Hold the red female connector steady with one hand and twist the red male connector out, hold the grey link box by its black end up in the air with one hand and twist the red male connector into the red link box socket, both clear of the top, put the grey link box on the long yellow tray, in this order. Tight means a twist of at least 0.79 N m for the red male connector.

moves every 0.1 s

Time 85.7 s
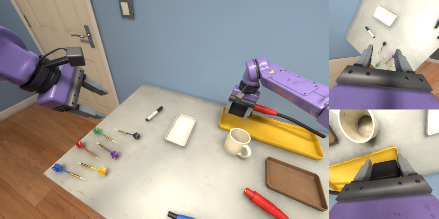C543 R579614362495600493416500554068e603557276 L456562322542581540502543410060e374542236

R490520488499489497500e472514525
R490514489e472512523
R491510489500493497500e472510522
Re472509522
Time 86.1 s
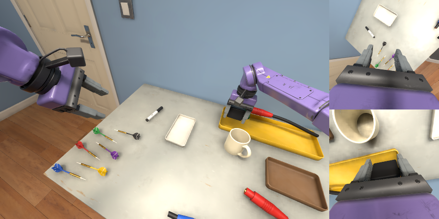C543 R579618362495600492413500549068e604560277 L456562322542581540502543410060e374542236

R491503489501495496500
R493501491502496495500
R494500491502497494500
R495500492
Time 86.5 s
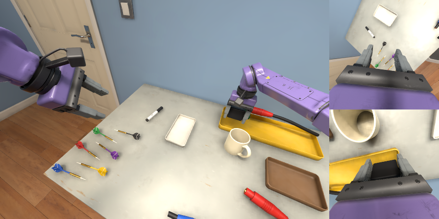C543 R579619362497600493413501549068e604560277 L456562322542581540502543410060e374542236

hold
R493500491501497496500
hold
R492500490
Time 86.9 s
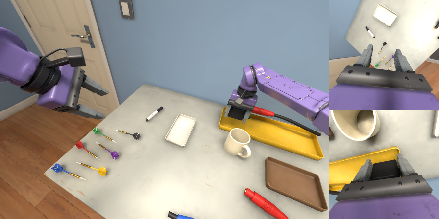C543 R580618363498600494414501550068e604560277 L456562322542581540502543410060e374542236

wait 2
L498499496
hold
R491501490501496496500
hold
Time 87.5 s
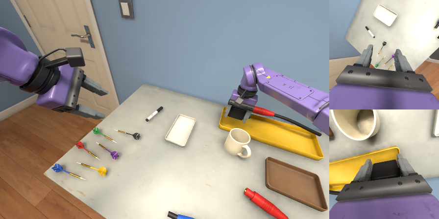C543 R580618363498600494414501550068e604560277 L456562322542581540502543410060e374543236

hold
R491501489 L499499496
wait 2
R489504490500496497500
R487509490499496498500
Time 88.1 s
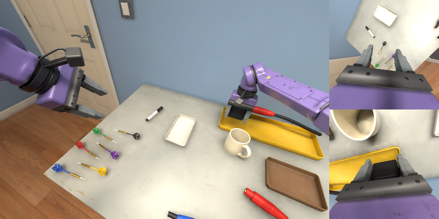C543 R580618363498600494414502550068e604560276 L455562322542581540502543410060e374543236

R484516490499495499500
R483521490499495499500
R484524490499495499500
R486525490
